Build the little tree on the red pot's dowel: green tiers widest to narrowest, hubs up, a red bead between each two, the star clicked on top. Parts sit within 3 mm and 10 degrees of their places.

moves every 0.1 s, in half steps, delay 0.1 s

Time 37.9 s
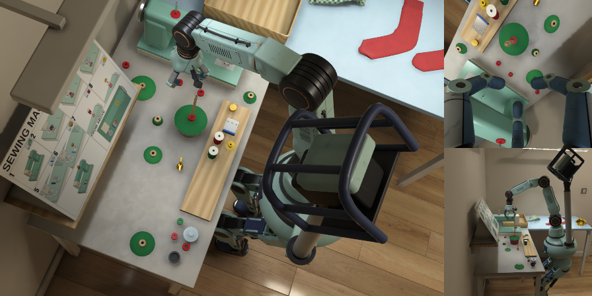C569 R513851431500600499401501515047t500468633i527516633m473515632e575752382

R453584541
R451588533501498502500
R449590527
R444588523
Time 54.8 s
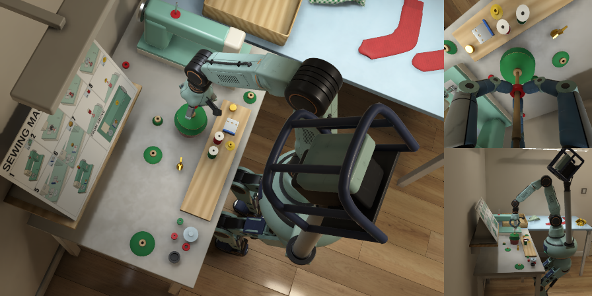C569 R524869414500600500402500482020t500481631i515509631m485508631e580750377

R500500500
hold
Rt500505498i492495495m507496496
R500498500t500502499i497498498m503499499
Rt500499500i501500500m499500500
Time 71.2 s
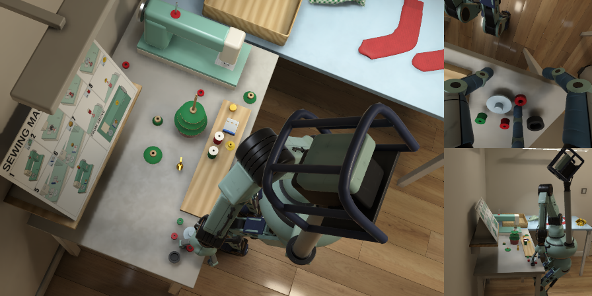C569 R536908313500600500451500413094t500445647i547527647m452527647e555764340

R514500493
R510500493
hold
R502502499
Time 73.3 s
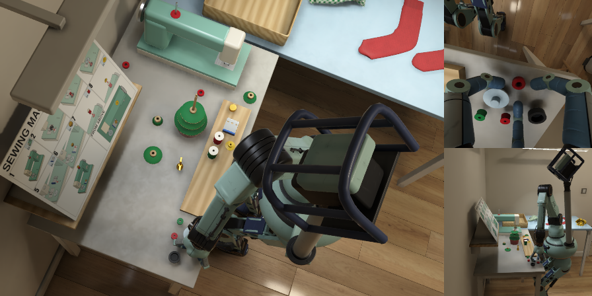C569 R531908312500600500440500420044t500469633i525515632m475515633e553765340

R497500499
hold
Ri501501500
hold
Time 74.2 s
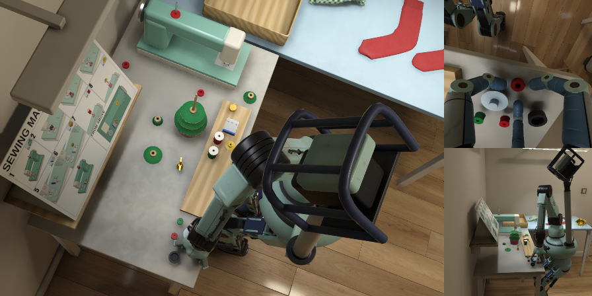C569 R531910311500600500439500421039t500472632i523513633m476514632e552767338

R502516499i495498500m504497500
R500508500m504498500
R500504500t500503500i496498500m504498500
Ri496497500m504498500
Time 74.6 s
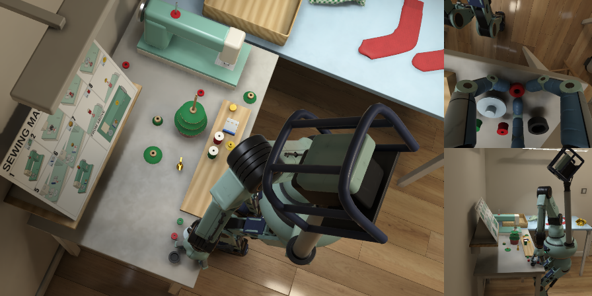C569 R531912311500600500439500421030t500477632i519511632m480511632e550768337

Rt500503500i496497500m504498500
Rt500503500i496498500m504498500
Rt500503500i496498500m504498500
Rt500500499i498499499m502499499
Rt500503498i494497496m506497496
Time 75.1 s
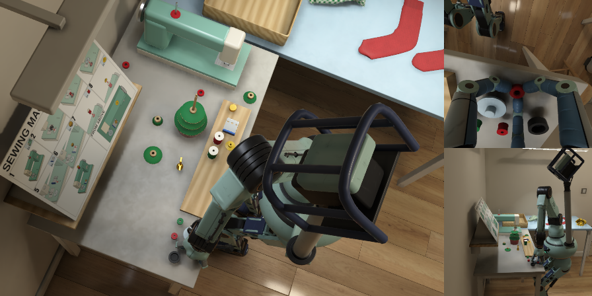C569 R531912311500600500439500421022t500480632i515509633m484509633e550768337

R500500500t500506496i490494493m510494493
R499490503t500507496i489494493m511494493
R499478507t500507496
R500460522i490495494m510495494
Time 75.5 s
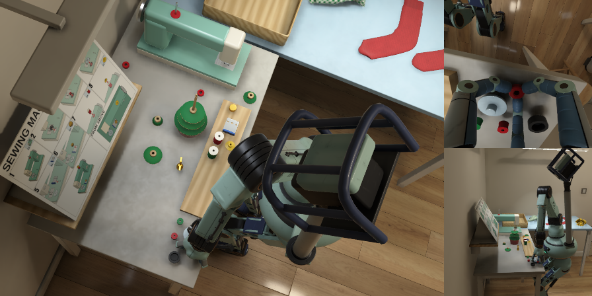C569 R531911311500600500439500420019t500480631i514508631m485508631e551768338

R500444540
R499436558
R498432572
R497434581
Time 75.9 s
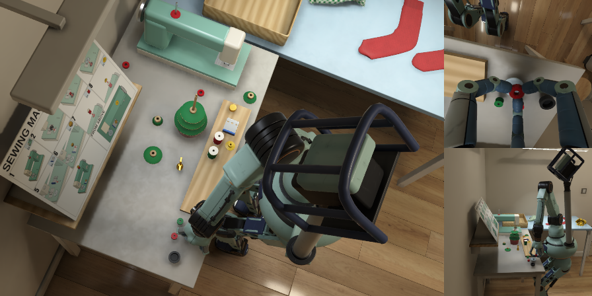C569 R531897323500600499439500421019t500481631i514508631m485508631e562757351

R496436589
R496440589503502501500
R497442590
R496442591
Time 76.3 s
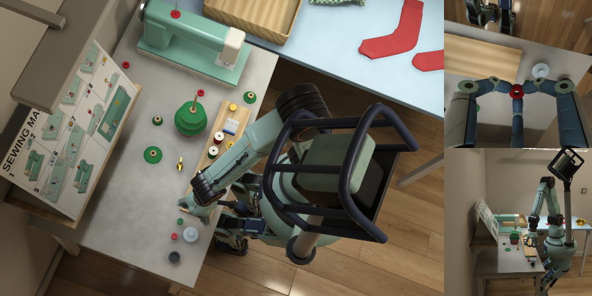C569 R530883343499600499439499421019t500481631i514508631m485508631e578750364

R496444591
R495444594
R495444594504502498500
R494444592
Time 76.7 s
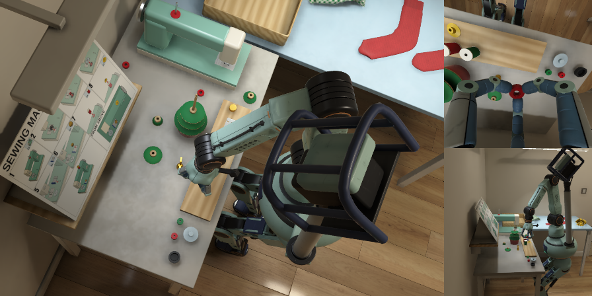C569 R529872360500600499438499421019t500481631i514508631m485508631e588747368

R493444590
R492442593
R491442591502502499500
R490440589
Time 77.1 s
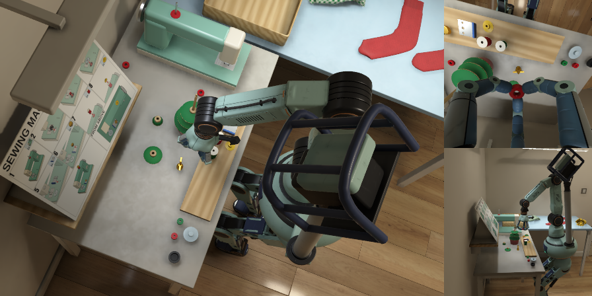C569 R528860380500600499438499422019t500481631i514508631m485508631e597746368

R488440590i491494494
R485444592
R483450593504502498500
R482466587
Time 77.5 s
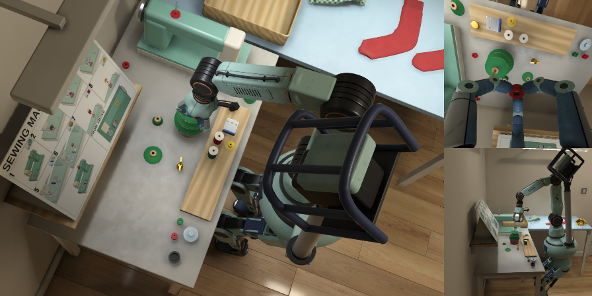C569 R525847399500600499437499422019t500481631i514508631m485508631e597746367

R482482578
R485496556
R490502534
R496502515
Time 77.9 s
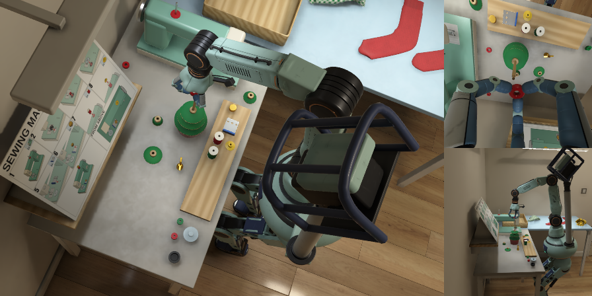C569 R522844414500600499437499423019t500481631i514508631m485508631e590747370

R498500505
hold
hold
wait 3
R510502497
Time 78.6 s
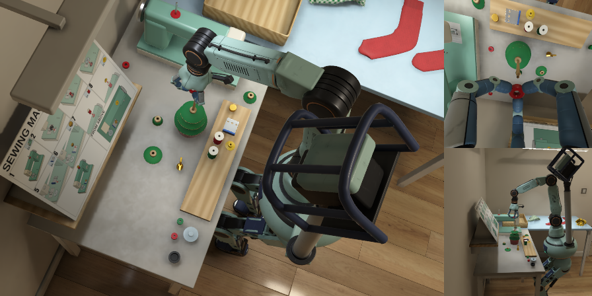C569 R521844415500600500437500423019t500481631i514508631m485508631e589747371

R518506496
R517512494
R510520497
R503522501
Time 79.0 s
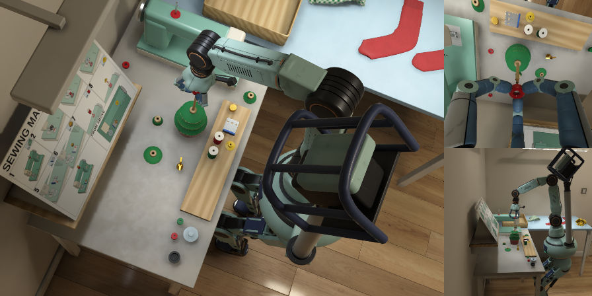C569 R524846414500600500437500423019t500481631i514508631m485508631e590747370

R500520500
R500518500
R502520499
R500526500
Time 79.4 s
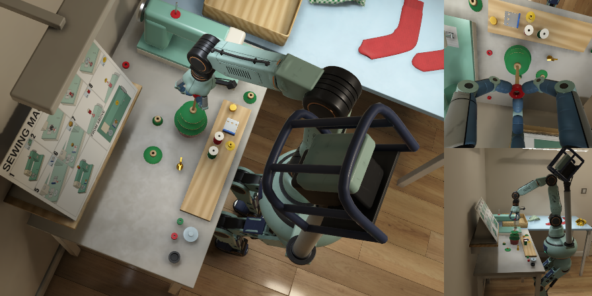C569 R524850414500600500437500423019t500481631i514508631m485508631e588747371

R500532500
R500548500
R500560500
R500558500
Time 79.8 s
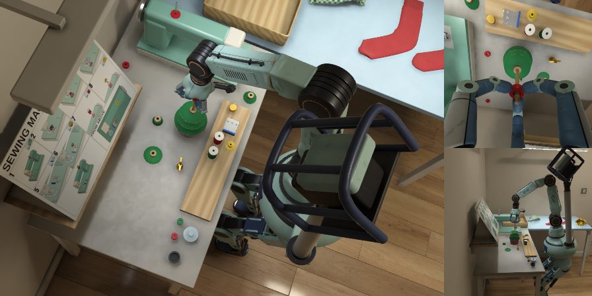C569 R524857414500600500437500423019t500481631i514508631m485508631e586748373

R498548501
R500534500
R500522500
hold
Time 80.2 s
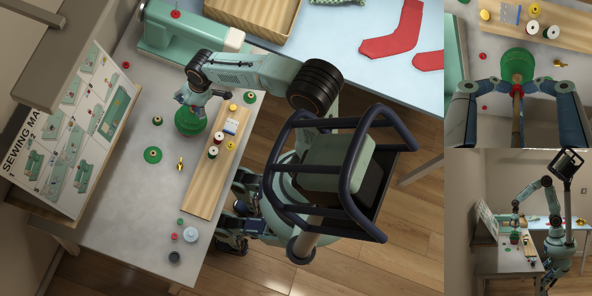C569 R524868414500600500437500423019t500481631i514508631m485508631e580750376

R500502500
hold
hold
R500498500t500503498i495496497m505497497
Rt500501500i499500500m501500500
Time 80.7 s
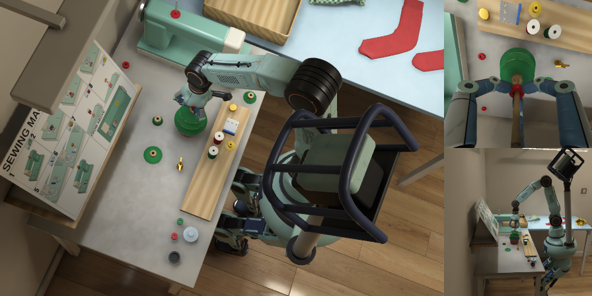C569 R524869414500600500437500423019t500481631i514508631m485508631e580750377

R500498500t500498500i502501500m498501500
R500498500t500496500i503502500m496502500
R500492500t500490500i510506500m490506500
R500480500t500488501i512507500m489507500
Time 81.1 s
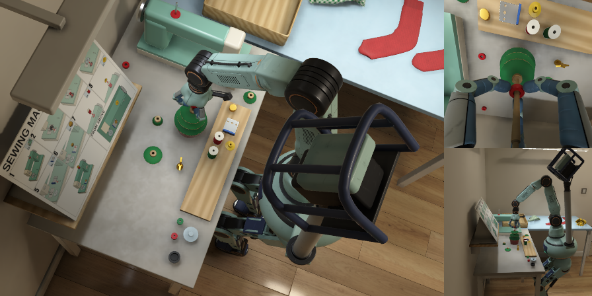C569 R524868414500600500437500423029t500476632i518510632m481511632e580750376

R500458500t500493501i509506500m492505500
R500438500i504503500m496502500
R502422499t500501500
R500414496m500500501
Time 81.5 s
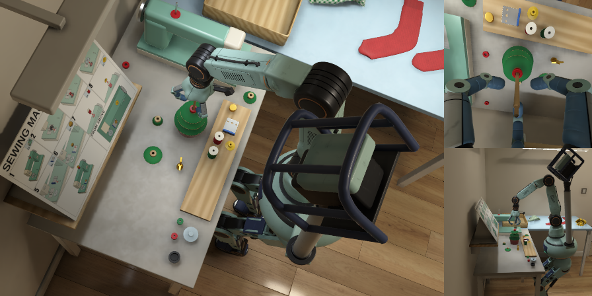C569 R524858414500600500437500423046t500468633i527515632m473515632e584748374

R493426481500504500500
R482446462500508500500
R469480442500514500500
R460512428497520499500
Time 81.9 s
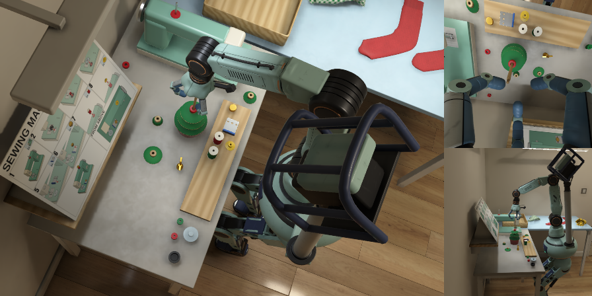C569 R521844406500600501432501427046t500469632i527515632m473515633e592746369

R456544437497524499500
R455566449498526501500
R456582464498526501500
R459586475498524501500
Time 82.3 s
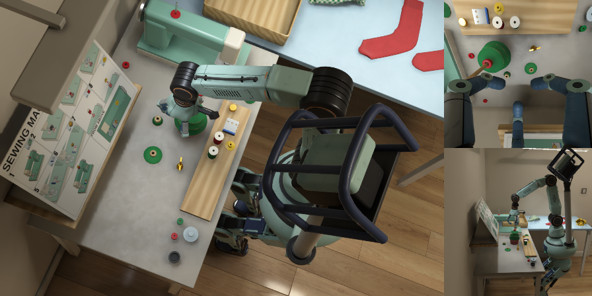C569 R511857395501600500419501441046t500469632i527515632m473515633e582749372

R459590480499522503500
R460592482499516503500
R460594482
R461592484
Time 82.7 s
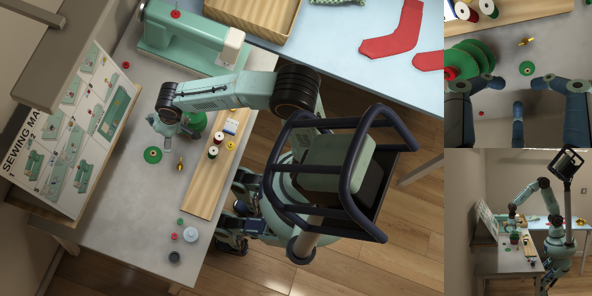C569 R504874391501600500413501451046t500469632i527515632m473515633e570753374

R465592484
R468590484
R477574489
R485560492
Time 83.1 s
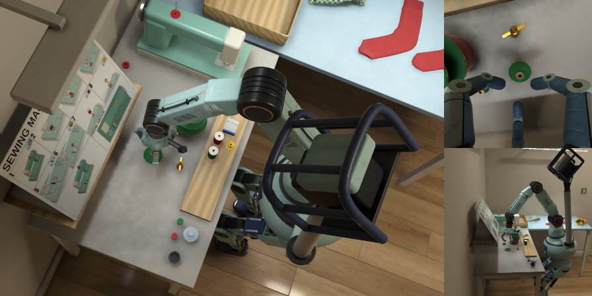C569 R496895387501600500413501451046t500469632i527515632m473515633e551765377

R494540496
R497524499
R500512500
R500504500500502500500
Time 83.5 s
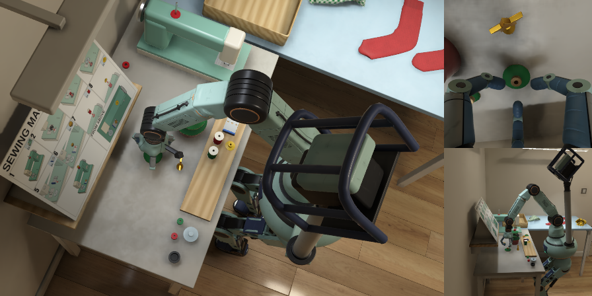C569 R495901386500600500413500451046t500469632i527515632m473515633e547768377

hold
hold
hold
R499512503t500503500i496498501m505498500
R499524503
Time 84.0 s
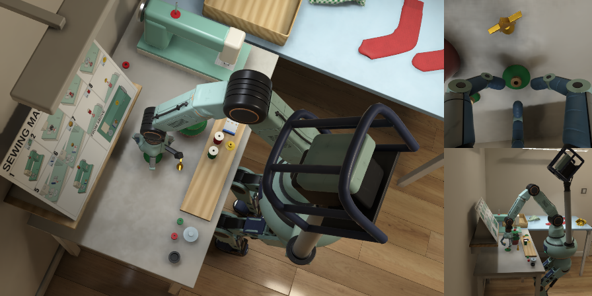C569 R495901386500600500413500451046t500469632i527515632m473515633e547768377

R499530503i496498500m505497500
R499530503t500505500i495497500m504497500
R500524500t500505500m504497500
R500514500i496497500m505497500
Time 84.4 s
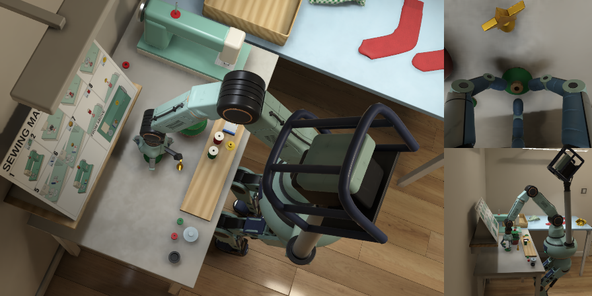C569 R495907387501600500413501451036t500473632i522513633m478512633e543772379

R500508500t500503500i496497500m505497500
R500502500t500503500i495497500m505497500
Ri499500500m500501500
Rt500504500m499501499
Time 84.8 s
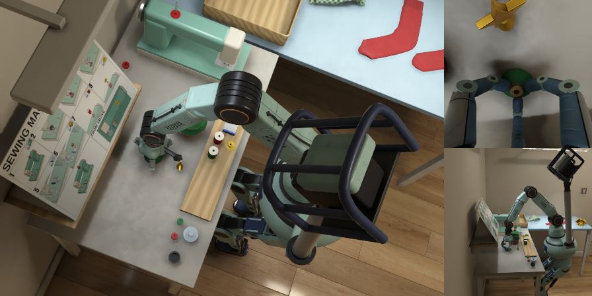C569 R495909387500600500413500451026t500478632i519510633m483509633e542773379

Rt500501499i496498498m504498498
Rt500502498i494496497m506496497
hold
R500498500t500502499i495497498m505497498
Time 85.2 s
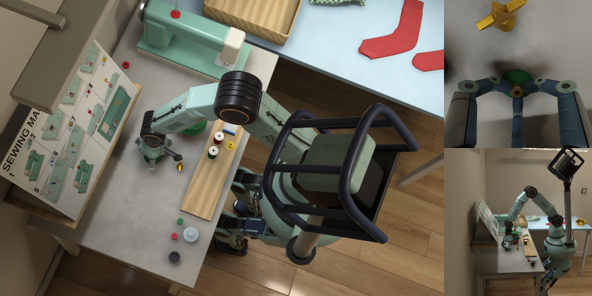C569 R495909387500600500413500451019t500480631i515508631m486508631e542773379

R500488500t500503499m505498498
R501474502t500504499i495498498m505497498
R506452508t500505498i494497497m506497497
R510430515i493497496m507496496
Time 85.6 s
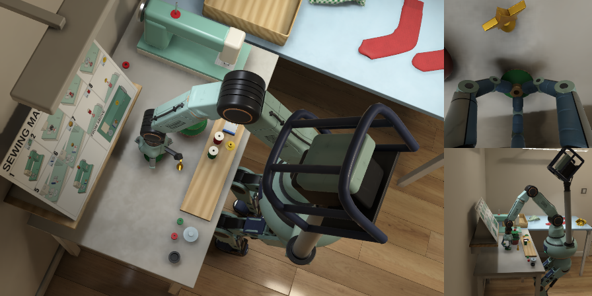C569 R495905387500600500413500451017t500481632i514507631m487507631e543771378

R515412522t500505497
R518402527t500506497i492496495m508495495
R519398531500502500500
R519400531t500507496i491495494m509494493
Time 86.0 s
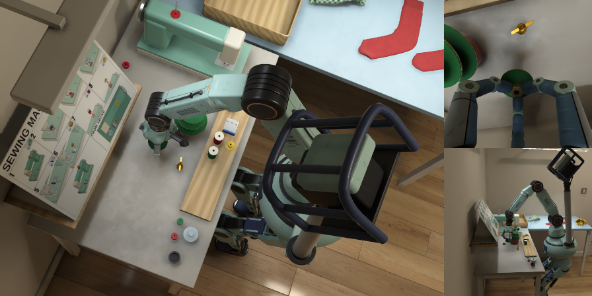C569 R498885392500600500413500451017t500481631i513507631m488507632e556761378

R519398535
R520400537501502497500
R522402540501504497500
R526404543
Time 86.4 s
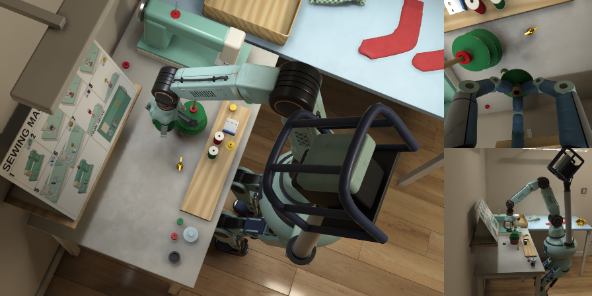C569 R503863400500600500412500453016t500482631i513507631m488507631e570753376

R533410549500502500500
R540418554
R547438555501502497500
R548460552501502497500
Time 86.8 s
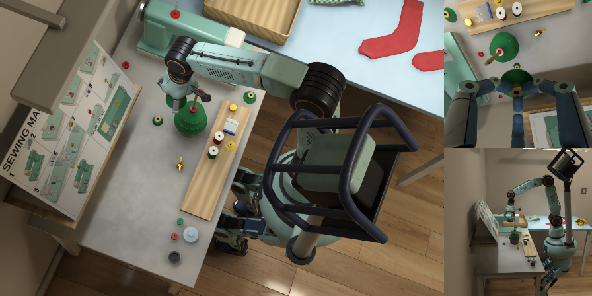C569 R512843413499600500411499455016t500482631i513507631m488507631e583749373

R537480540
R526494525
R512502512
hold
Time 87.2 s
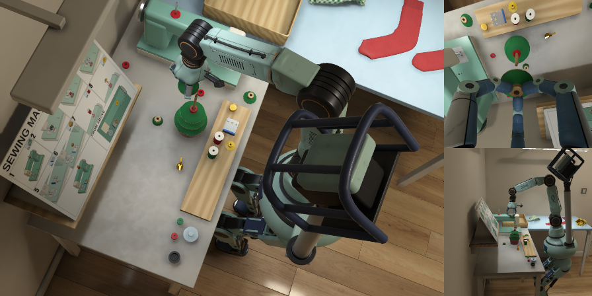C569 R518840419500600500411500455016t500482631i513507631m488507631e586748373

R500500500
hold
hold
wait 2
R508500494
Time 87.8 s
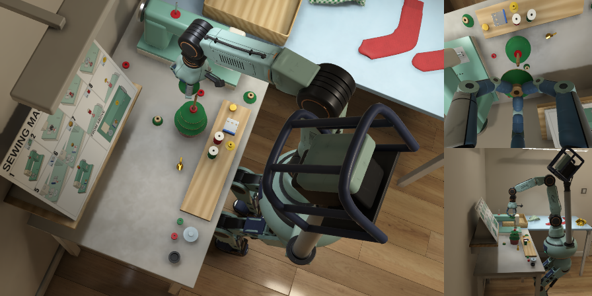C569 R518840419500600500411500455016t500482631i513507631m488507631e586748373

R518502487
R526504481
R530508479
R521516483
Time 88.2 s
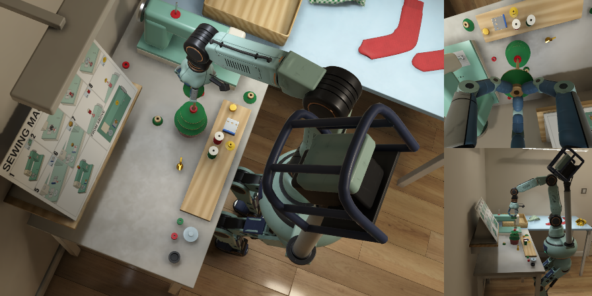C569 R523841415500600500411500455016t500482631i513507631m488507631e591747370

R508520494
R500520500
R500520500
R500520500
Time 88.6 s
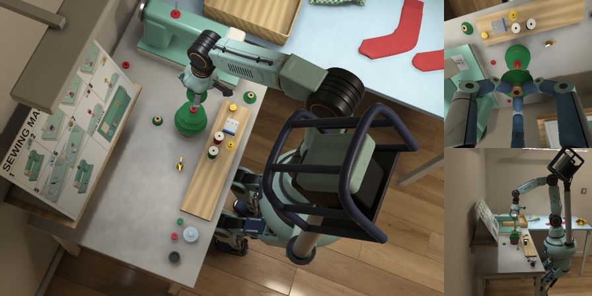C569 R524845414500600500411500455016t500482631i513507631m488507631e590747370

R500522500
R500530500
R500544500
R498560501
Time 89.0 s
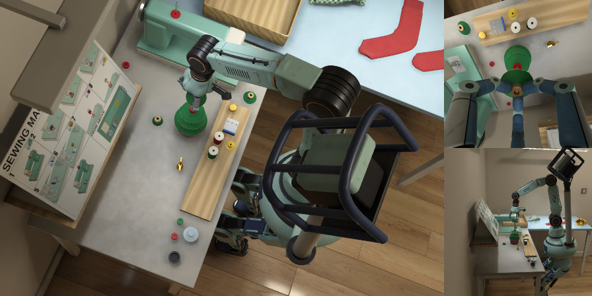C569 R524853414500600500411500455016t500482631i513507631m488507631e587747372

R498572501
R500564500
R500550500m508493493
R500536500
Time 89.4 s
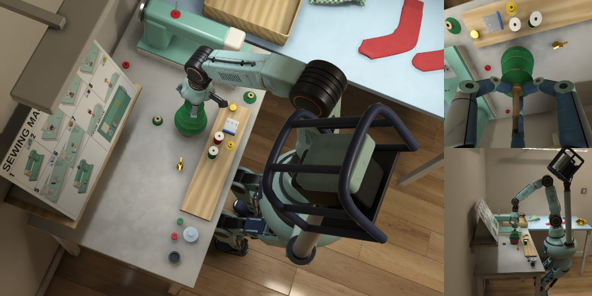C569 R524866414500600500411500455016t500481631i513507631m488507631e581750376

R500522500
hold
R500502500
hold
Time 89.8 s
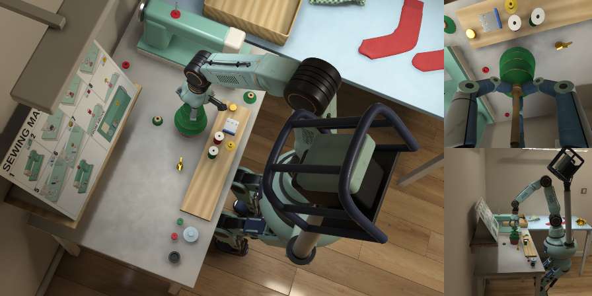C569 R524869414500600500411500455016t500481632i513507631m487507631e579750377

hold
R500498500t500503498i496497497m505496497
Rt500501500i499500500m501500500
Rt500498500i502501500m498501500
R500498500t500496500i503502500m496502500
R500490500t500494501i506504500m493504500
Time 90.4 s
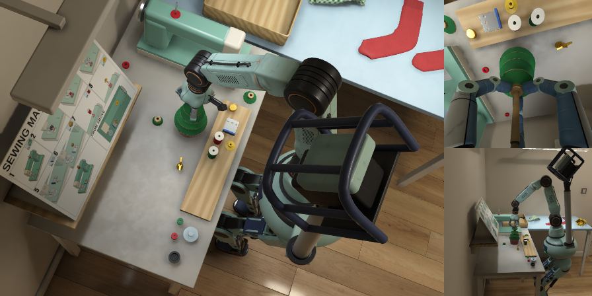C569 R524869414500600500411500455019t500480632i514508632m486508632e579750377

R500480500t500495500i506504500m493504500
R500458500t500499501i504503501m495503501
R500438500t500501500
R502420499
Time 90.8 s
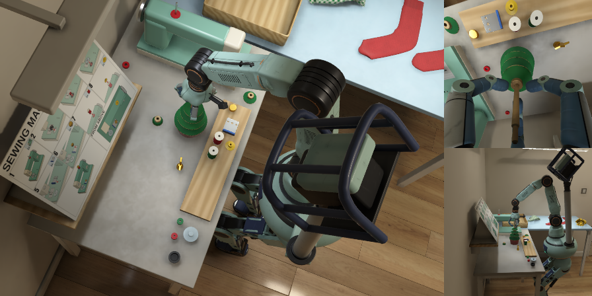C569 R524864414500600500411500455032t500475632i520512632m480511632e582749375

R504416503500502500500
R516428514500504500500
R529452528499508498500
R542486544499512498500
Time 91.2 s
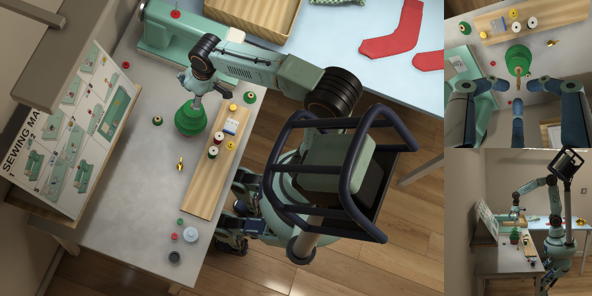C569 R525847415500600500410500456032t500476632i520512632m479512633e590747370

R547520559500514500500
R541548565500516500500
R529566564502518499500
R515578557502518499500
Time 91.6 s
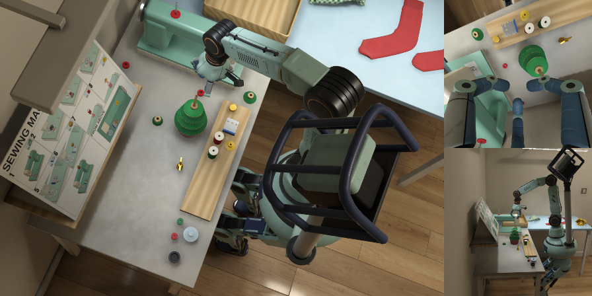C569 R535850427499600499406499466032t500476632i520512632m479512633e589747372

R505586551502518499500
R500592545502520499500
R494596538500520500500
R491596531500518500500
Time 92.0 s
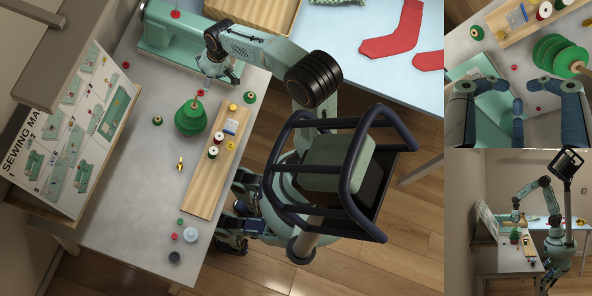C569 R536868438500600500402500479032t500476632i520512632m479512633e579752384

R489598528503518501500
R489594519503516501500
R491594513501516502500
R492578511501512502500
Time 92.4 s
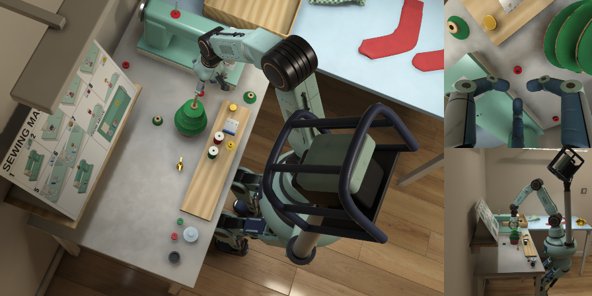C569 R535889444500600499400500493032t500476632i520512632m479512633e568761398

R495562507502508499500
R496542502
R499524498501502502500
R500512500
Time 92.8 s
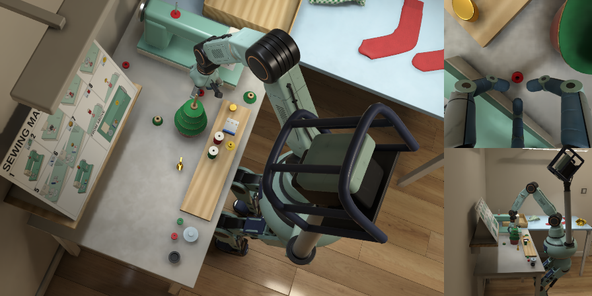C569 R533903446501600500400501499032t500476632i520512632m479512633e562769406

hold
hold
hold
hold
R502510499
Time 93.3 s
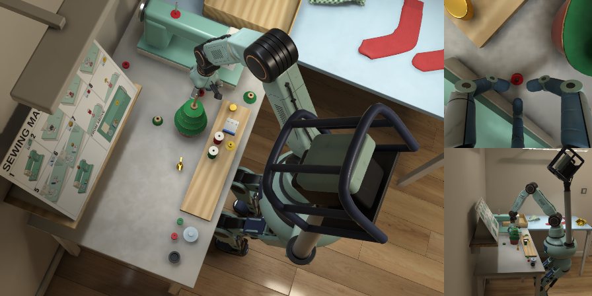C569 R533904446500600500400500500032t500476632i520512632m479512633e561769406

R502520499
R502530499
R502532499
R502524499
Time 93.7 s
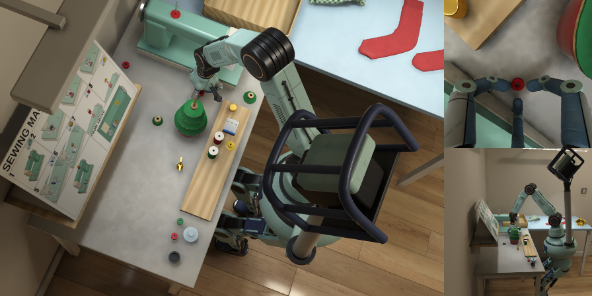C569 R534909446500600500400500500032t500476632i520512632m479512633e560771408

R500514500
R500506500
hold
hold
